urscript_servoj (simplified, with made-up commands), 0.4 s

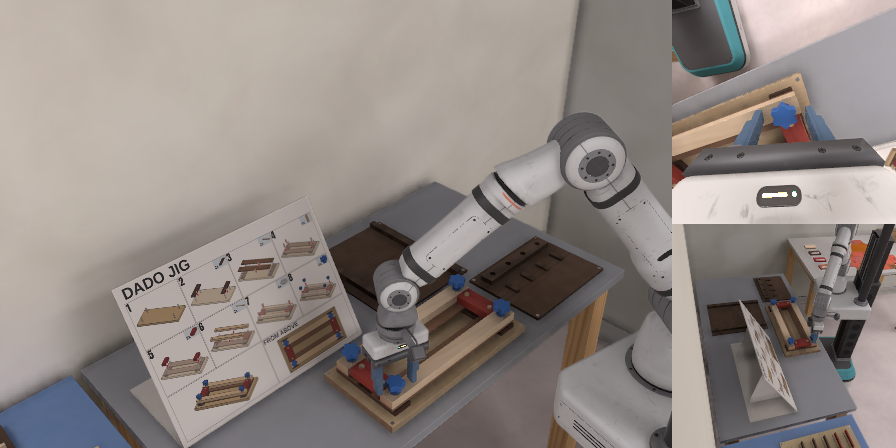R joints -65 31 103 0 46 69, 286 481 929, 0 0 -100, 8 100 0, 60. Torso joints 492. Base. Camera -525 1032 1922, 73 -40 -55, -50 -87 -4
servoj([-1.1309, 0.5456, 1.7987, 0.0020, 0.7983, 1.2075])
rq_move(116)
set_torso([0.492])
set_base([0.000, 0.000, 0.0000])

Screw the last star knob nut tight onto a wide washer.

servoj([-1.1315, 0.4273, 1.7743, 0.0018, 0.9401, 1.2089])
